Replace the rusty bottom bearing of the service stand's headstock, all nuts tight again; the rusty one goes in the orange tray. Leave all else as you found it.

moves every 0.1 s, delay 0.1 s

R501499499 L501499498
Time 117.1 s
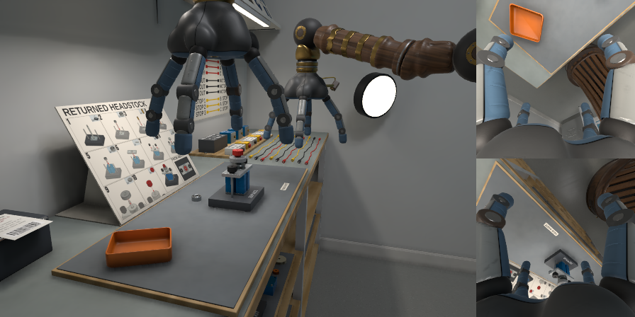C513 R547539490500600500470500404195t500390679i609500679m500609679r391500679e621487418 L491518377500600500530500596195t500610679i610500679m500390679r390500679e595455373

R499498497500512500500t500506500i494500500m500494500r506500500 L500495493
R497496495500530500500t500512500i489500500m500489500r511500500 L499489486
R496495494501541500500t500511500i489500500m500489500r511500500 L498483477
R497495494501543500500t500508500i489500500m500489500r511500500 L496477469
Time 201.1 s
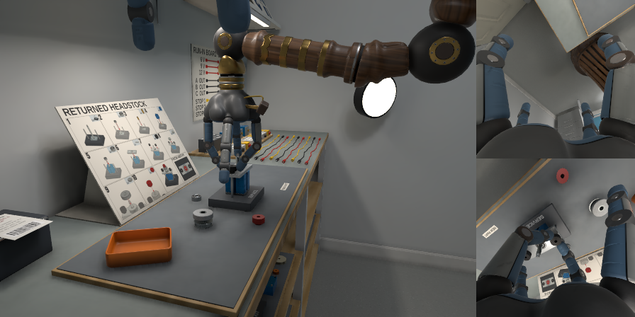C513 R496549447500600499401500511018t500481678i624500674m499519679r375500673e593487409 L471488312500600500514500599195t500610679i610500679m500390679r390500679e551429377

R501499499500454500500i496500502
R502498499500454500500
R502499499500465500500i496500502r502500501
R501499499500484500500
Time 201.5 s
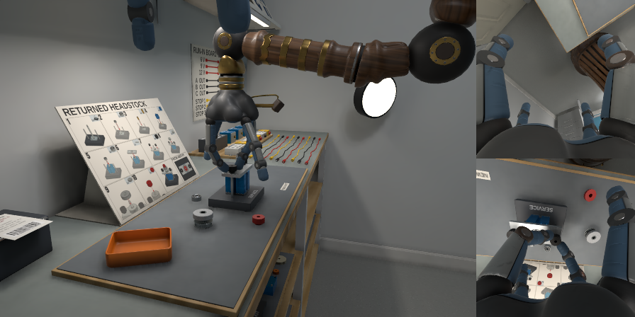C513 R495549446500600500418500443018t500481678i622500674m499518678r380500676e593487409 L471488312500600500514500599195t500610679i610500679m500390679r390500679e551429377

hold
Ri498500501m504485492
hold
Rt500504498i499500500m502492496
Rt500501500i501500500m499500500
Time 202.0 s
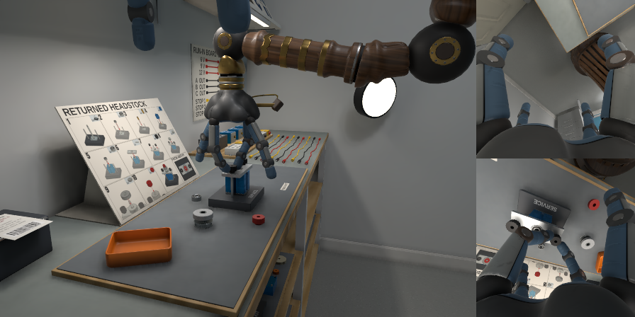C513 R496549446500600500433500426018t500481678i618500676m499519678r381500676e593487409 L471488312500600500514500599195t500610679i610500679m500390679r390500679e551429377

R502499499500503500500t500499500m500501500
R501499499500506500500t500498500m500501500
R501499499501517500500t500498499m501501499
R501499499501533500500t500498499m500502499
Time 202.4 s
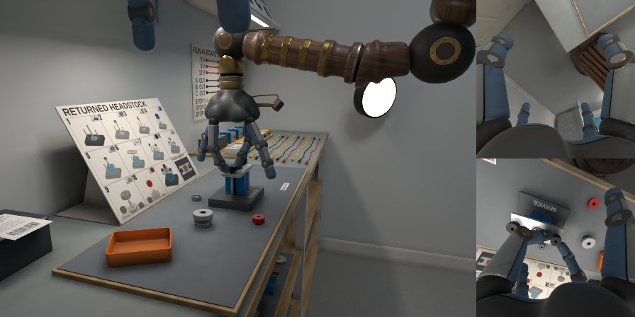C513 R496549446500600500429500429022t500480679i620500676m498521679r381500676e593487409 L471488312500600500514500599195t500610679i610500679m500390679r390500679e551429377

R501499499500543500500t500499500
R501499499500546500500
R501499499500546500500t500499501i511500493m501501501r487500492
R501499499500546500500i518500488r483500490
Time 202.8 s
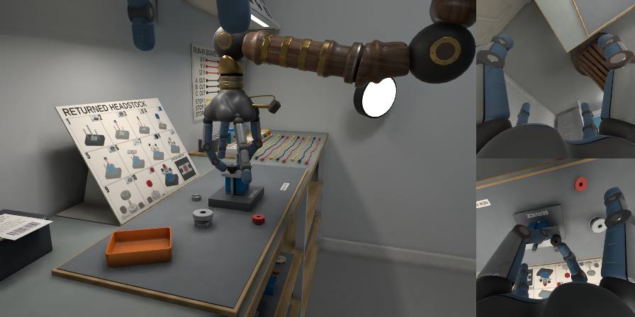C513 R496549446501600500402501481025t500478678i620500676m499523678r381500676e593487409 L471488312500600500514500599195t500610679i610500679m500390679r390500679e551429377

R501499499500546501500i518500488r484500490
R500499499500546501500t500499500i515500489r485500489
R501499499500545500500i509500492r489500491
R501498499500545500500i506500495
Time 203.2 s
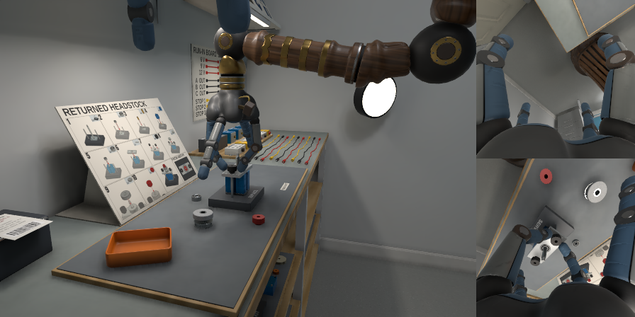C513 R496549447500600500414500550027t500477679i640500663m500524679r362500664e593487409 L471488312500600500514500599195t500610679i610500679m500390679r390500679e551429377

R501499499500546500500
R501499499500546500500r498500498
R501499499500542501500
R501499499500526501500
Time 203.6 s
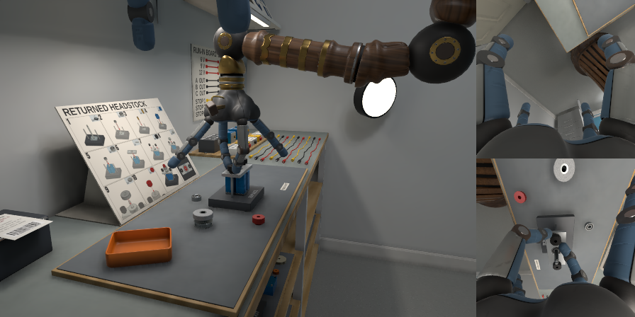C513 R496549447500600500459501591028t500476679i646500658m500524679r355500659e593487409 L471488312500600500514500599195t500610679i610500679m500390679r390500679e551429377

hold
R501499499500501500500
hold
hold
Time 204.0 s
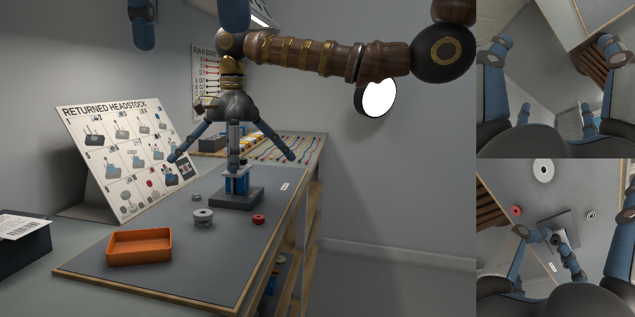C513 R496549447500600500490500600028t500476679i646500658m500524679r354500657e593487409 L471488312500600500514500599195t500610679i610500679m500390679r390500679e551429377

hold
hold
R501499498
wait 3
Rt500504500m500494499
R500499499500499500500
Rt500505500m500495500
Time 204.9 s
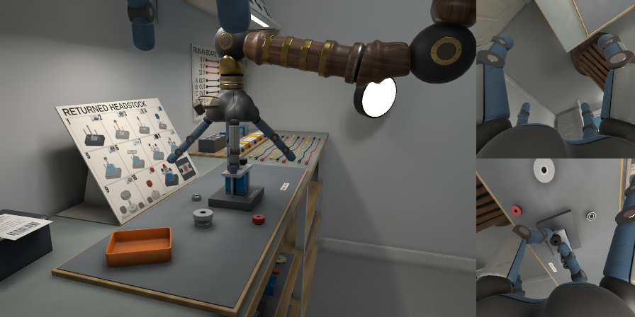C513 R496550446500600499490500599023t500479679i646500658m500521679r354500657e593487409 L471488312500600500514500599195t500610679i610500679m500390679r390500679e551429377

R501499499500498500500t500502500m501500500
R501499499500495500500t500503498m501495497r501500501
R501500499500490500500t500507496i496500504m501489494r507500506
R501499499500476500500t500509494i491500507m500485491
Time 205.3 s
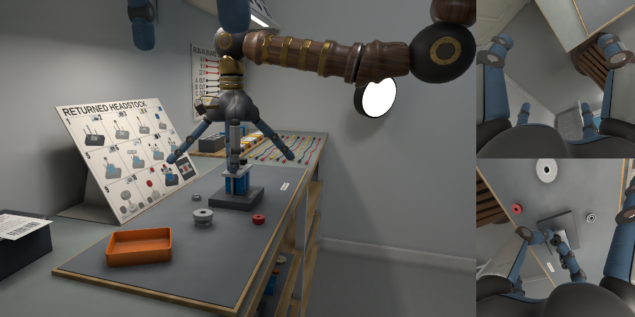C513 R496550446500600499484501599019t500480679i646500658m500519679r355500658e593487409 L471488312500600500514500599195t500610679i610500679m500390679r390500679e551429377

R501499499500461500500i491500507m501486492r508500506
R501499499500455500500i492500506r508500506
R501498499500454500500t500509496i492500506m501487493r508500506
R501498499501454500500i492500505r508500505
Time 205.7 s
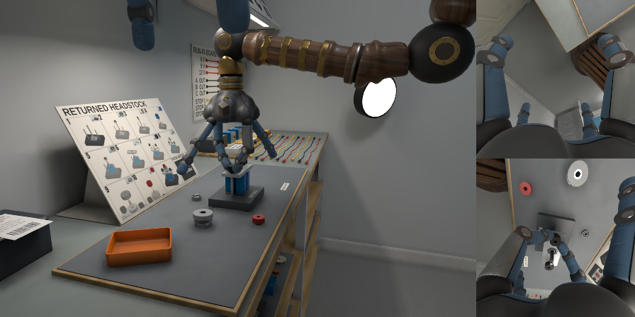C513 R496550447500600499432501573017t500481678i635500666m499518678r365500666e593487409 L471488312500600500514500599195t500610679i610500679m500390679r390500679e551429377

R501498499501455500500i492500505r508500505
R501498499500455500500i492500505r508500505
R501498499500454500500i492500505r508500505
R501499499500454500500r508500504
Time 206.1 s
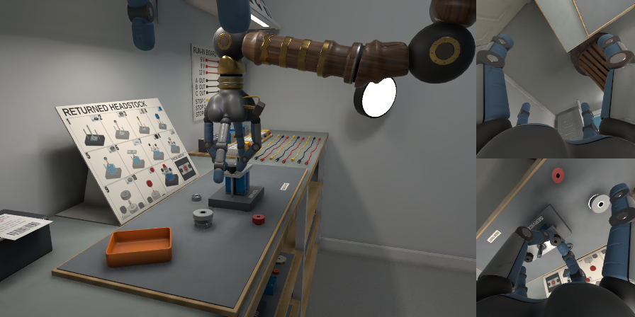C513 R496550446501600500401501511017t500481678i625500673m500518678r375500673e593487409 L471488312500600500514500599195t500610679i610500679m500390679r390500679e551429377

R501499499500454500500
R501498499500454500500i499500500r504500502
R501498499500455500500r504500501
R501498499500465500500i499500500m501486493r503500501
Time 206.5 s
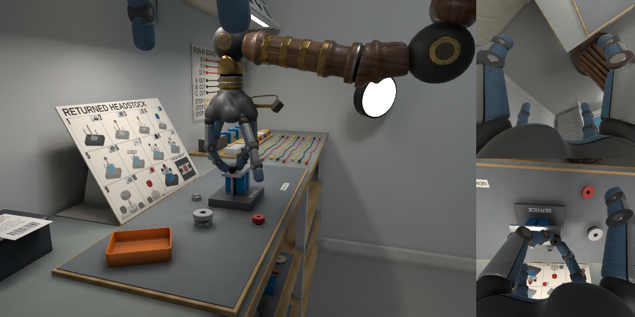C513 R496550446501600500413500451017t500481678i620500676m499518678r382500676e593487409 L471488312500600500514500599195t500610679i610500679m500390679r390500679e551429377

R501499499501484500500i497500501
hold
R501498499500500500500i497500501
hold
